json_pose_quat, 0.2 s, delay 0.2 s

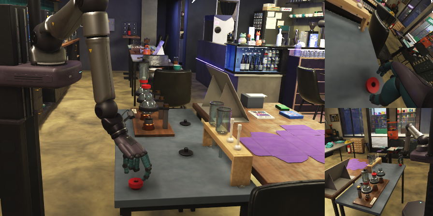R 455 -269 56, 0 1 -100, 88 -47 0, 61, tips 15 9 125, 24 85 126, 7 85 126, -10 40 66, -22 39 59. Base. Camera 597 -1229 544, -6 96 -26, 100 7 3
{"arm": {"position": [0.455, -0.269, 0.056], "rotation": [0.002, -0.858, -0.514, -0.002], "gripper": 0.061, "thumb": [0.015, 0.009, 0.125], "index": [0.024, 0.085, 0.126], "middle": [0.007, 0.085, 0.126], "ring": [-0.010, 0.040, 0.066], "little": [-0.022, 0.039, 0.059]}, "base": [0.000, 0.000, 0.000]}

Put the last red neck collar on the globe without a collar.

{"arm": {"position": [0.456, -0.268, 0.033], "rotation": [-0.002, -0.860, -0.510, 0.002], "index": [0.024, 0.086, 0.126], "little": [-0.021, 0.039, 0.059]}}
